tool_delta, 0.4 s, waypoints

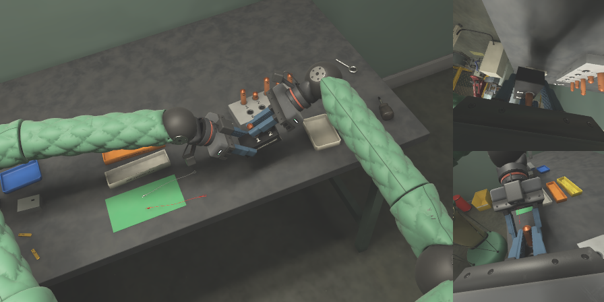R -18 889 760, -84 50 -22, -25 0 97, 15. L -35 931 746, 74 64 20, -26 0 97, 50. Camera 1043, -8 79 61, 100 10 0

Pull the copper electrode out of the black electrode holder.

R533500494500501500485 L501499501500500500490
